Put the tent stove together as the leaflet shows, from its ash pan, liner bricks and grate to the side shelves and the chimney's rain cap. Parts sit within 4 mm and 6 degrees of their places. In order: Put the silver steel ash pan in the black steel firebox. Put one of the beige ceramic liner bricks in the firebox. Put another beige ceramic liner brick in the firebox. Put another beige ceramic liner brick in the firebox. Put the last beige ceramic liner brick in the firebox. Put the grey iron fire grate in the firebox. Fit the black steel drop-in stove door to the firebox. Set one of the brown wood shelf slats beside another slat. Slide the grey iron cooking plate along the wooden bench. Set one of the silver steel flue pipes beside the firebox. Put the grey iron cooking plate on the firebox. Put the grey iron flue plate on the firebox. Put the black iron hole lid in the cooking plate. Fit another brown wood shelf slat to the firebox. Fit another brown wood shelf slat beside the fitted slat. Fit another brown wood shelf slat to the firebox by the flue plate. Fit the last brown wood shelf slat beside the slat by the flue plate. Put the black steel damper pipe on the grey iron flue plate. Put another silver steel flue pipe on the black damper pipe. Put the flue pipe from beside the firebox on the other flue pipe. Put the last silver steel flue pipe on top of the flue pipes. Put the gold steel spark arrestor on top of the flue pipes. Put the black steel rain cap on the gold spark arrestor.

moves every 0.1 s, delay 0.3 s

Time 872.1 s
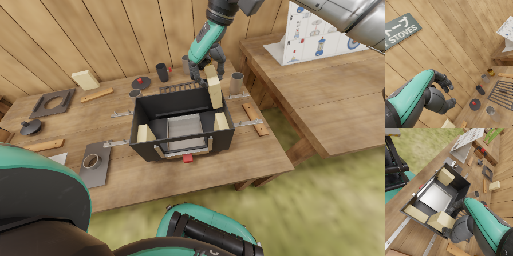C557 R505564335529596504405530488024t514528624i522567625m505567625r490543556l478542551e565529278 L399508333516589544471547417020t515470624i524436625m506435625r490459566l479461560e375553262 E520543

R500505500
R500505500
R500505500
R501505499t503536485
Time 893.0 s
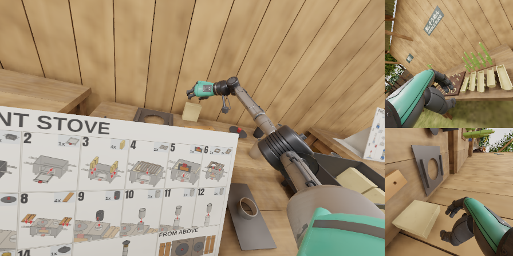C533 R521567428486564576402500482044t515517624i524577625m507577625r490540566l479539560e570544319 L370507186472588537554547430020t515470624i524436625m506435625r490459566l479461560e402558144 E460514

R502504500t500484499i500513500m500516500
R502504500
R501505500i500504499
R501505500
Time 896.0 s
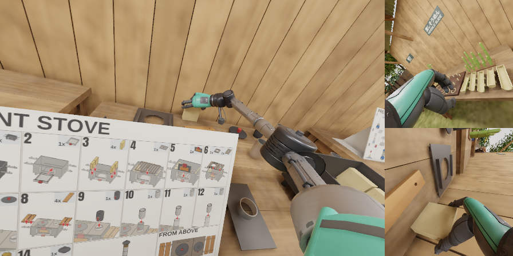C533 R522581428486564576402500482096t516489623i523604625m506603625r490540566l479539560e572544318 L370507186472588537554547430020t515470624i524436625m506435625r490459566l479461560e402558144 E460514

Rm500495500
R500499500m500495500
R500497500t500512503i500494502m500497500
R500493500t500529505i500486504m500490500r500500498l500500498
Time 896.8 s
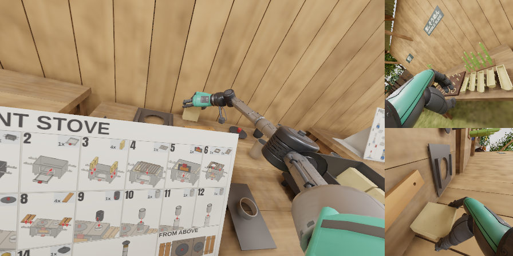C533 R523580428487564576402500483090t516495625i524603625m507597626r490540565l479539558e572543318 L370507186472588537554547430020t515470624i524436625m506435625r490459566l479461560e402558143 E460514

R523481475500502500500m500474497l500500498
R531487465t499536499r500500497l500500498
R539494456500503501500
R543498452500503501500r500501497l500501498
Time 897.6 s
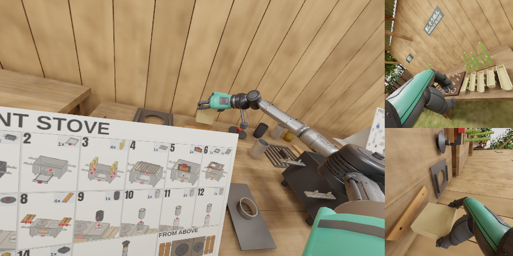C533 R541568407490563577401500488084t516500626i524599626m506597626r491541558l479540553e600537301 L370507186472588537554547430020t515470624i524436625m506435625r490459566l479461560e402558144 E460514

R526518470
R518520480500501500500t499535500r500501499
R509514490
hold
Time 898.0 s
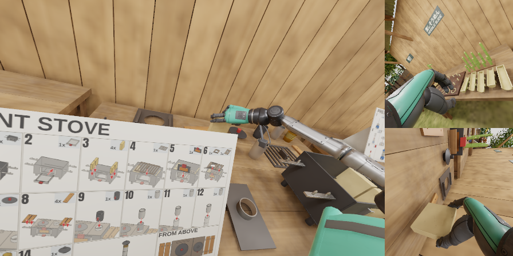C533 R556572389492563577400499491084t516500626i524599626m506597626r490542557l478541551e614533282 L369508186472588537554547430020t515470624i524436625m506435625r490459566l479461560e402558144 E460514

hold
hold
R501504502497500501500
R501509504495500501500
R501510503496500501500
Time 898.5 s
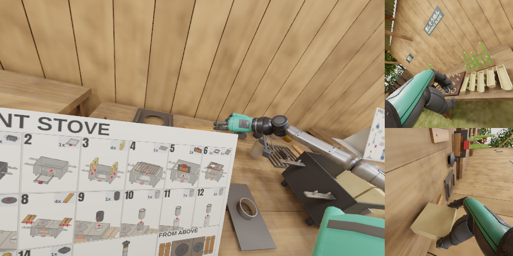C533 R560577386493563577400499491084t515499625i524599626m506596626r490542556l478541551e617533276 L369507186472588537554547430020t515470624i524436625m506435625r490459566l479461560e402558144 E460514

R501508501
R501504500
R500503499
R500503500
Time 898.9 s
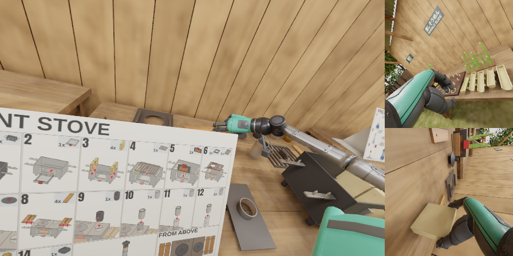C533 R560580387492567574400498491084t515499625i524599626m506596626r490542556l478541551e616533279 L369507186472588537554547430020t515470624i524436625m506435625r490459566l479461560e402558144 E460514

hold
Rt503536500i498481503r500501499
hold
E502500
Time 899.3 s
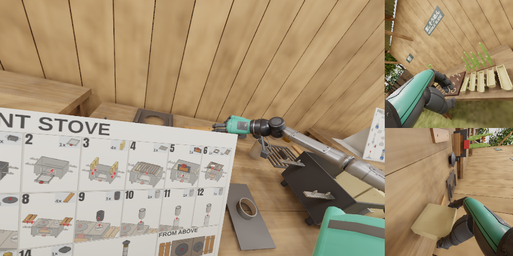C533 R560581387492566574400497491084t514499625i523599626m506596626r490542556l478541551e616534279 L369508186472588537554547430020t515470624i524436625m506435625r490459566l479461560e402559144 E460514

E516502
E544506
E579512
E612516
E635520
E646521
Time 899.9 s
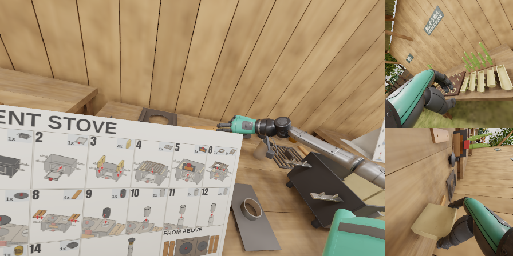C534 R568581383496567575400497496084t514499625i523600626m505596626r490543556l478541551e618533273 L367507193474588539550547427020t515470624i524436625m506435625r490459566l479461560e398558149 E463515

E643520
E626518
E596514
E559509
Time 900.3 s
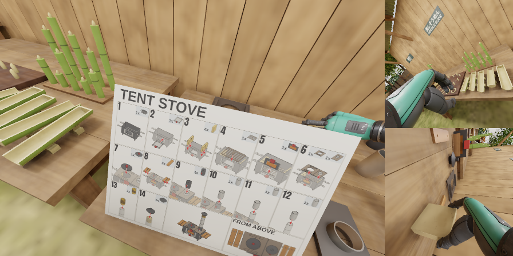C544 R631577335530567569409497542084t514499625i523600626m505596626r490543556l478541551e626529214 L365503255494588546512547412020t515470624i524436625m506435625r490459566l479461560e373554202 E492519

Rt504535500
hold
hold
hold
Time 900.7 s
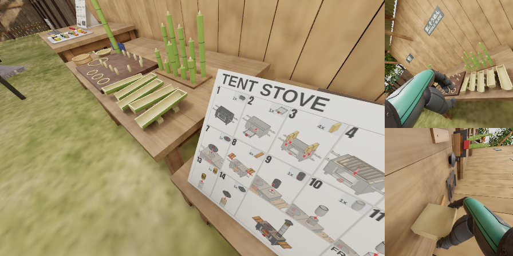C546 R663575272555567551434497575084t514499625i523600626m505596626r490543556l478541551e610528163 L388501306513588545475547415020t515470624i524436625m506435625r490459566l479461560e374552255 E518523

hold
hold
R500500500
hold
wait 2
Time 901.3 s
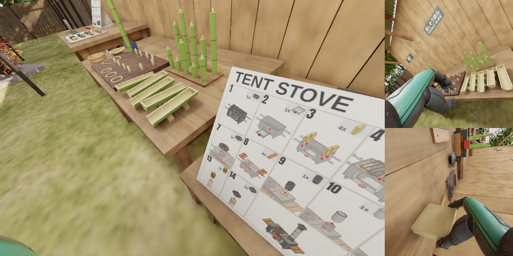C546 R665575267557567549436498577084t515499625i523600626m505596626r490543556l478541551e608527159 L391501310515588544472547416020t515470624i524436625m506435625r490459566l479461560e375552259 E520523

hold
R500499500
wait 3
R500502500t501526501i498485502m501481499
R501504500t500509501i499495501m500494500
Rt500499500i500501500m500501500
Ri500502500m500501500
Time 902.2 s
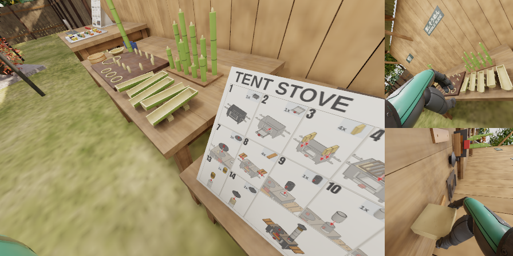C546 R665575266557567548437498577084t516498625i523600626m505596626r490543556l478541551e607527159 L391501310515588544472547416020t515470624i524436625m506435625r490459566l479461560e375552259 E520523

Rt501499500m500502500
R501501500t501499500i500499500m500502500
R501496500t501496499i501500500m500506500r500499501l500499501
R501490499t501494499i501502500m501507500r500499502l500499504
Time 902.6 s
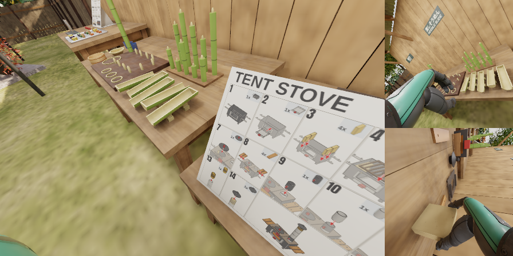C546 R665575267557567549437498577090t515495625i523602625m505598626r490543556l478541551e607527159 L391501310515588544472547416020t515470624i524436625m506435625r490459566l479461560e375552259 E520523

R500483499t500494498i501505498r500498506l500499503
R500477500t500496499r500499504l501499506
R500471500i500503499r500497504
R499467500500501501500r500498503l501499504
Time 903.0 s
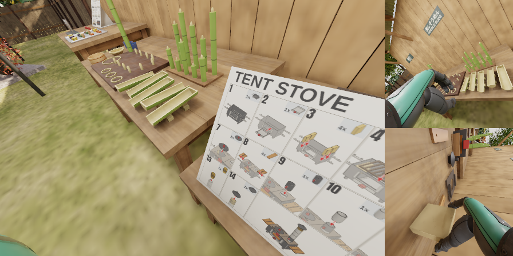C546 R665573266556567549436498577096t516490624i524602625m506605626r490542557l478540553e607527159 L391501310515588544472547416020t515470624i524436625m506435625r490459566l479461560e375552259 E520523

R496466500499504505500r500499503l500500502
R491466500498508509500l500500501
R482464500498513514500r500500502
R475461499499516518500r500501502
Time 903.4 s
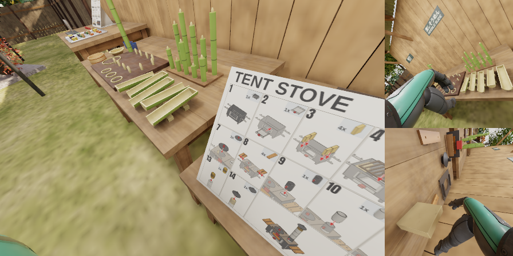C546 R665561266556567548437497578096t516487623i524606624m506606626r490539563l479539559e607526158 L391501310515588544472547416020t515470624i524436625m506435625r490459566l479461560e375552259 E520523

R470461498500518521500
R469463498502519522500
R468466498504520523500
R468467497506520522500
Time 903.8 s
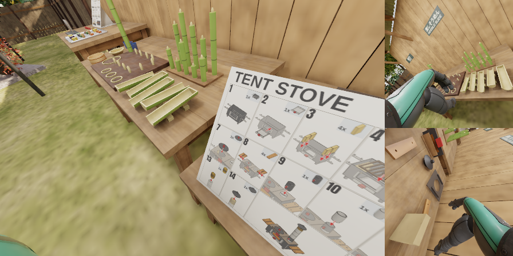C546 R656546266548579537454487588096t516487623i524606624m506606626r490540566l479539559e605521157 L391501310515588544472547416020t515470624i524436625m506435625r490459566l479461560e375552259 E520523

R467468496508519521500
R467468496510519521500
R468470496511518519500
R471473496512517517500
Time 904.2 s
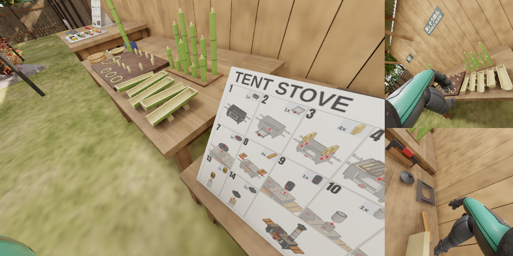C546 R642533264531590532486471595096t516487623i524606624m506606626r490540566l479539559e601515153 L391501310515588544472547416020t515470624i524436625m506435625r490459566l479461560e375552259 E520523

R475477497511514513500
R481482497509511510500
R489490499505506506500
hold
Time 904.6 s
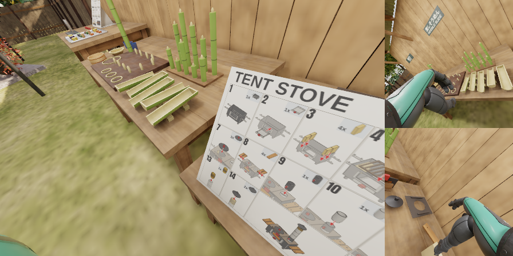C546 R629521263517590540518457588096t516487623i524606624m506606626r490540566l479539559e592509146 L391501310515588544472547416020t515470624i524436625m506435625r490459566l479461560e375552259 E520523

hold
hold
hold
hold
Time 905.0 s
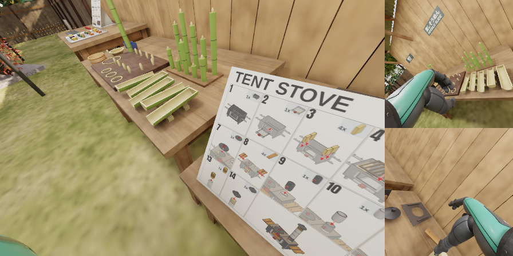C546 R625518263514588545528453584096t516487623i524606624m506606626r490540566l479539559e587505143 L391501310515588544472547416020t515470624i524436625m506435625r490459566l479461560e375552259 E520523

B500499499
B499494495
B497488489
B495481483
B493475477
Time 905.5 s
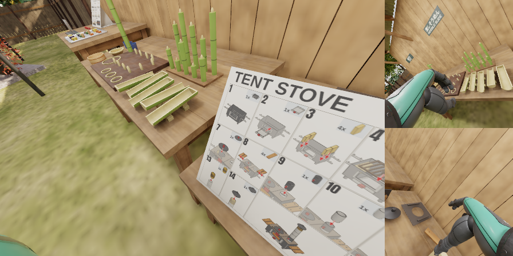C546 R625517263514588545528453584096t516487623i524606624m506606626r490540566l479539559e587506143 L391501310515588544472547416020t515470624i524436625m506435625r490459566l479461560e375552259 E520523

B492468471
B490463466
B489457461
B487453457
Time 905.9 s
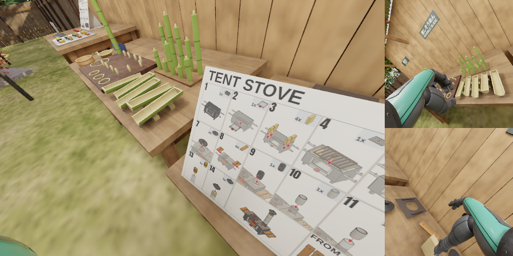C546 R625517263514588544528453584096t516487623i524606624m506606626r490540566l479539559e587506145 L391501310515588544472547416020t515470624i524436625m506435625r490459566l479461560e373552258 E520523

B486448453
B484445450
B484441446
B483439444
